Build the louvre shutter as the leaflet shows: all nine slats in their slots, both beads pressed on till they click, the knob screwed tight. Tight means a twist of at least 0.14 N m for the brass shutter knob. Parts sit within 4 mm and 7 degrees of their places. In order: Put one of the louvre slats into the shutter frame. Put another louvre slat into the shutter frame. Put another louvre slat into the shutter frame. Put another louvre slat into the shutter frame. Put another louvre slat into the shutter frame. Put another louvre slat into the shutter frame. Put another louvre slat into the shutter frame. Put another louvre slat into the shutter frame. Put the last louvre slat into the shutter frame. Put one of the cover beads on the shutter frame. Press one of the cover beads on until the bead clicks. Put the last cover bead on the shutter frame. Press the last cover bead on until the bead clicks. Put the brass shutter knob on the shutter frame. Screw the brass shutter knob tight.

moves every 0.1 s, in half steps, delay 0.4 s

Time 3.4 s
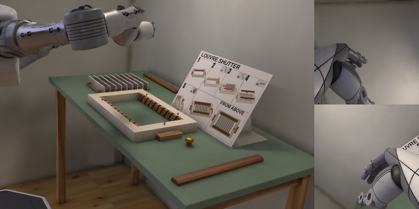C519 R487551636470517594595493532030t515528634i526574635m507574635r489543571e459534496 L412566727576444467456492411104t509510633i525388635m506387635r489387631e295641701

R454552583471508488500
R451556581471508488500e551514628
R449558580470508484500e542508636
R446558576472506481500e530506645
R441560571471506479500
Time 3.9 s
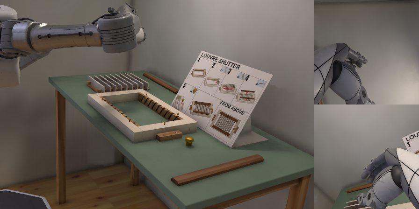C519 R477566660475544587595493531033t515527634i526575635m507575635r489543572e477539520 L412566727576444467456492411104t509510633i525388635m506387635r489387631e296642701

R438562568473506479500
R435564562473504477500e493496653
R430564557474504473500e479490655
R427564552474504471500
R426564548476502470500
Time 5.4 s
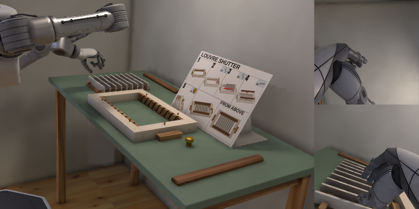C519 R433614700526587542582457537033t515527634i526575635m507575635r489543572e463541623 L412566727576444467456492411104t509510633i525388635m506387635r489387631e295641701

R500498498
hold
hold
L499496494
hold
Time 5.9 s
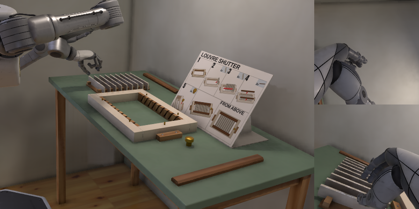C519 R431616700529587540581456538033t515527634i526575635m507575635r489543572e457539629 L412566727576444467456492411104t509510633i525388635m506387635r489387631e296641701

hold
hold
R503516495
R507534493500502500500
R509542492
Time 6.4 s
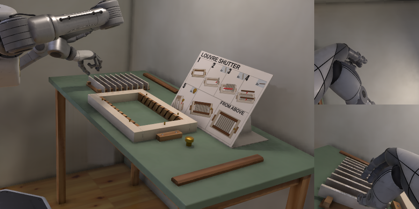C519 R431616700529587540581456538033t515527634i526575635m507575635r489543572e457539629 L412566727576444467456492411104t509510633i525388635m506387635r489387631e296642700

R507536493500502500500
R503522493
R499506496
hold
hold
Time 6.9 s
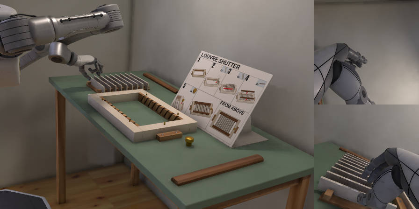C519 R433623700529587539581456538033t515527634i526575635m507575635r489543572e457543630 L412566727576444467456492411104t509510633i525388635m506387635r489387631e296642700

hold
hold
hold
R499496496
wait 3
Rt502510501
hold
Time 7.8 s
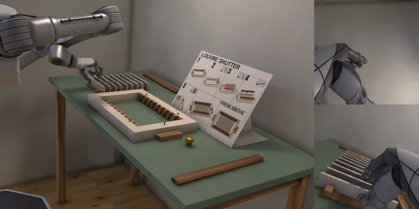C519 R433624699530587539582456537033t515527634i526575635m507575635r489543572e457545630 L412566727576444467456492411104t509510633i525388635m506387635r489387631e296642700

Rt502511500
Rt502509499
hold
hold
hold
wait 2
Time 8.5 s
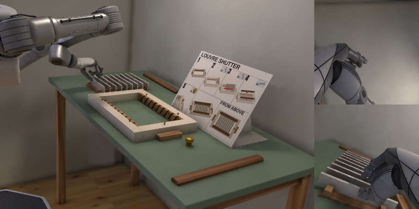C519 R433624699530587539582456537021t516538635i526575635m507575635r489543572e457545630 L412566727576444467456492411104t509510633i525388635m506387635r489387631e296642700

R500516498
R502534498
R502542498
R500538498
R500522498
R499506496
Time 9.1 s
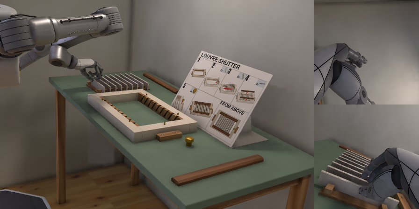C519 R433627699529587539582456537017t517542634i526575635m507575635r489543572e457546630 L412566727576444467456492411104t509510633i525388635m506387635r489387631e296642700

R499498496
hold
Rt500502500i499497500m500498500
Rt505524489i499495500m500495500
Rt506527487m500496500
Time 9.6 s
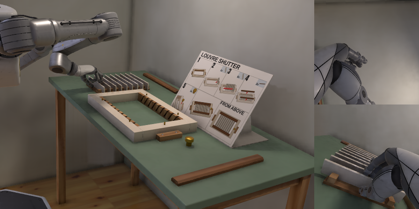C519 R433634699529587539582456537017t517542634i526575635m507575635r489543572e456551632 L412566727576444467456492411104t509510633i525388635m506387635r489387631e296642700

Rt505523487m500497500
Rt505523483i500495499m500495498
Rt505523482i499490498m499491497
Rt505522482m499489496
Rt505521481
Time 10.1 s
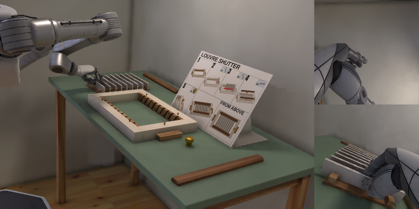C519 R433633699529587539582456537000t520559628i525574636m507574636r489543572e456551632 L412566727576444467456492411104t509510633i525388635m506387635r489387631e296642700

Rt505520482i499487497
Rt505519483
hold
hold
R502470500
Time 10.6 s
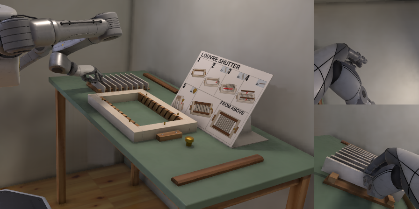C519 R433633699529587539582456537000t522565623i525577637m506577637r489543572e456551632 L412566727576444467456492411104t509510633i525388635m506387635r489387631e296642700

R503442495500502500500
R514424479498512502500e518454478
R528424457497522507500e519442472
R544442436496530511500e510420471
R555462421496534511500e515428464
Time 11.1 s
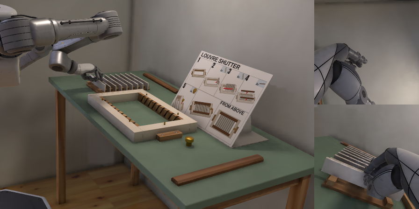C519 R433630699530587539582456537000t522566621i526578636m506577637r489543572e456550631 L412566727576444467456492411104t509510633i525388635m506387635r489387631e296642700

R560478414496534511500e529456453
R563490411497534513500e530462449
R565496409497536513500e533470444
R563496409497536513500
R563496409499536513500
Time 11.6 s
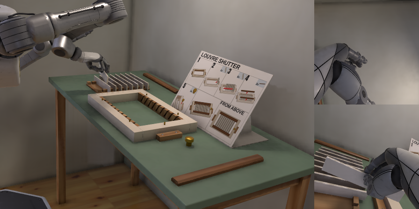C519 R443615685531590530591463519000t522566621i526578636m506577637r489543572e460533624 L412566727576444467455492411104t509510633i525388635m506387635r489387631e296642700

R563498409499536513500
R565498409500536512500
R565498407501536514500
R565496407503536514500
R563496409502534512500
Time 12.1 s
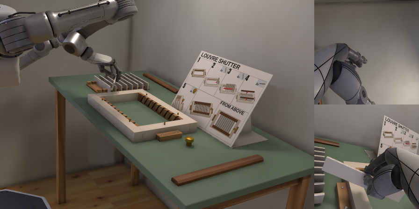C519 R460614662527594520596474490000t522566621i526578636m506577637r489543572e471527607 L412566727576444467455492411104t509510633i525388635m506387635r489387631e296641700

R563498409502534512500
R563498409504536511500
R563498407504536511500
R563496409506534509500
R563496409506534509500
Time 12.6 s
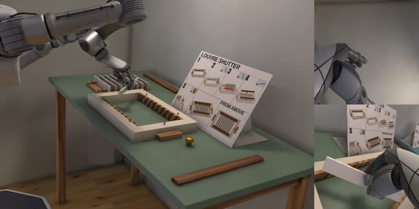C519 R477614638521597514590486460000t522566621i526578636m506577637r489543572e481527582 L412566727576444467455492411104t509510633i525388635m506387635r489387631e295641700

R563496409508534509500e490498402
R561496408508534509500
R561496410508534509500
R559500412508532509500
R557502419509530506500
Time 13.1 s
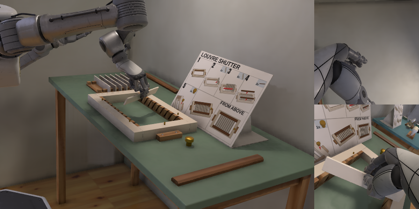C519 R494614615516598514574497433000t522566621i526578636m506577637r489543572e483527554 L412566727576445467455492411104t509510633i525388635m506387635r489387631e295641700

R544508434507526505500
R531514453505520503500
R516510476
R505504493
R498498500500500498500
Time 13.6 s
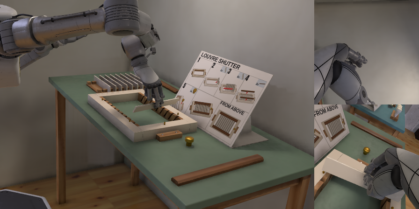C519 R510614592513598518551509414000t522566621i526578636m506577637r489543572e478528530 L412566726576445467455492411104t509510633i525388635m506387635r489387631e296641700

hold
hold
hold
hold
hold
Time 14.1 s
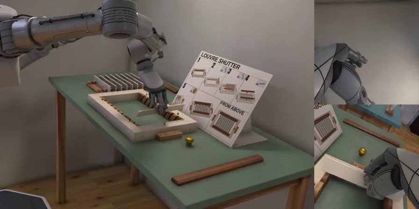C519 R513616588513597518545510411000t522566621i526578636m506577637r489543572e477530526 L412566726576444467456492411104t509510633i525388635m506387635r489387631e296642700

R496498501
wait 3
R498522502500504500500
R497544505498506498500
R495540507
R495520505500502498500 L498498500
R492508502502502498500
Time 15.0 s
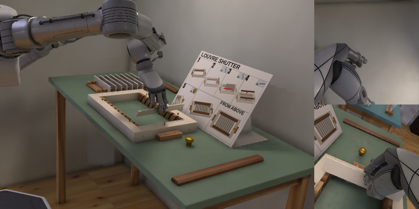C519 R513616588513597518545510411000t522566621i526578636m506577637r489543572e477530526 L412566726576444467456492411104t509510633i525388635m506387635r489387631e296642700

R488506500
R491508504498498502500
R494512509497496507500
R495520515497496507500
R491526518
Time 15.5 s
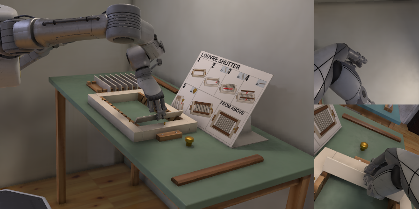C519 R512624590515597517542509410000t522566621i526578636m506577637r489543572e480534530 L412566727576444467456492411104t509510633i525388635m506387635r489387631e296642700

R490530518
R487526517
R492514510
R496504503
hold
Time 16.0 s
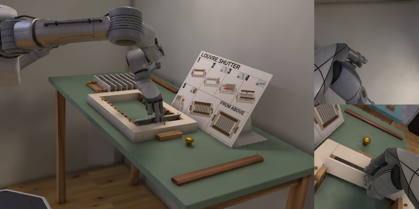C519 R510629592511598516544509411000t522566621i526578636m506577637r489543572e482537534 L412566727576445467456492411104t509510633i525388635m506387635r489387631e296642700

hold
hold
hold
Rt496481510i500499500m500499500
Rt494473512i500499500
Ri500501500
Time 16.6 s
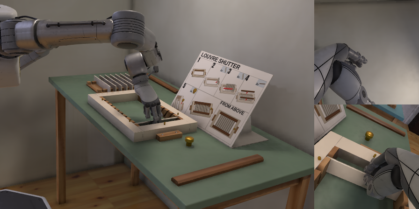C519 R509633595511598516544509411000t522566621i526578636m506577637r489543572e483539537 L412566727576444467456492411104t509510633i525388635m506387635r489387631e296642700

Rt497486505i500500499m500500499
Rt501505499i500499500m500500499
Rt502511496i500499500m500499500
Rt502512496
Rt502507497
Rt501504498m500499500
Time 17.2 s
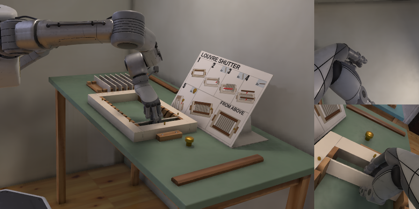C519 R509633595511598516544509411021t517541633i526579636m506577637r489543572e483539537 L412566726576445467456492411104t509510633i525388635m506387635r489387631e296642700

hold
hold
R505476487t500501500
R511450475498498500500
R505430483498492498500
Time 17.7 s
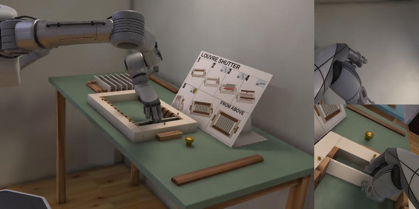C519 R509633595511598516544509411008t520554628i526579637m506578637r489543572e483539537 L412566726576444467456492411104t509510633i525388635m506387635r489387631e296642700

R491428506495484497500t499497502
R470446545493474493500t498493504
R451472578490468492500t498491505
R439492592490466492500t498491504
R438498595490466492500e519494600
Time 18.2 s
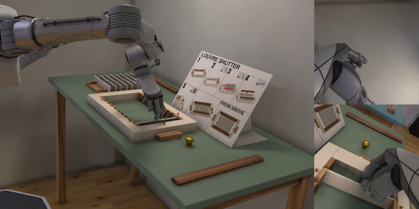C519 R510622592511598515548508413006t520555628i526578636m506577637r489543572e481534532 L412566726576444467455492411104t509510633i525388635m506387635r489387631e296641700

R437500593492464489500
R439498592494464489500t500498501
R439500590494466489500
R439500590494466489500
R437500591496464489500
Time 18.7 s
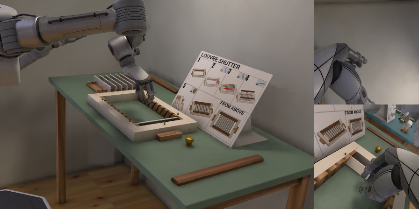C519 R497617612515598511571497430017t517544634i526578636m506577637r489543572e483530548 L412566727576444467456492411104t509510633i525388635m506387635r489387631e296641700

R437500591496464491500
R439498590498466488500
R441500590498466488500
R439500590500464488500
R441500590500464488500
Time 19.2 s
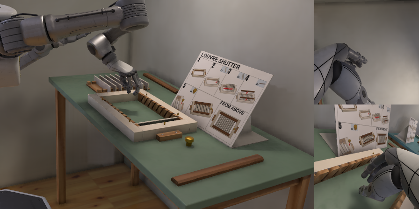C519 R481617637521597511589485457019t517542635i526578636m506577637r489543572e483531575 L412566727576444467456492411104t509510633i525388635m506387635r489387631e296641700

R441500588501464487500
R441500588501466487500
R440498586504464489500
R441500588504464489500
R441500588504464489500
